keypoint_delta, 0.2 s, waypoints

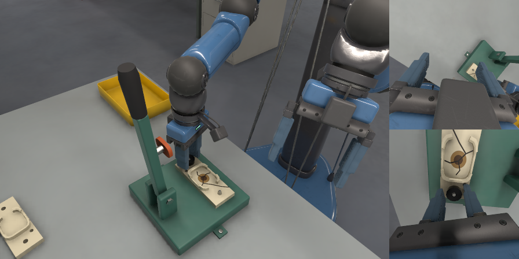R -11 526 495, 0 100 0, -57 0 -82, 37. L 176 350 316, -28 90 -34, -91 -15 38, 94. Base. Camera 590, 0 66 75, 100 -1 0

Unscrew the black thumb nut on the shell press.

R500500500480500471520500530 L500500500
